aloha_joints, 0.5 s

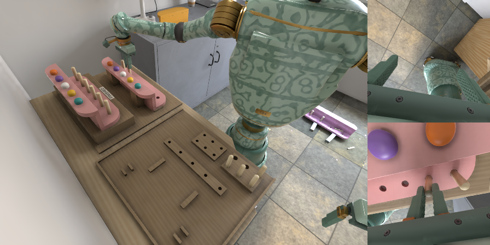R joints 139 135 -107 90 107 -131 24, 95 -698 92, 0 0 -100, -36 -93 0, 14. L joints 75 49 -74 95 113 -112 80, 497 279 111, 0 0 -100, 0 -100 0, 110. Torso joints 368. Base. Camera 797 -83 638, -63 -25 -74, -42 91 5
[1.316, 0.850, -1.292, 1.653, 1.980, -1.951, 1.404, 1.00, 2.427, 2.364, -1.865, 1.562, 1.874, -2.292, 0.419, 0.13, 0.368, 0.000, 0.000, 0.000]

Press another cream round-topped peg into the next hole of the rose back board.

[1.318, 0.850, -1.293, 1.654, 1.982, -1.953, 1.406, 1.00, 2.416, 2.364, -1.862, 1.570, 1.880, -2.288, 0.422, 0.24, 0.368, 0.000, 0.000, 0.000]
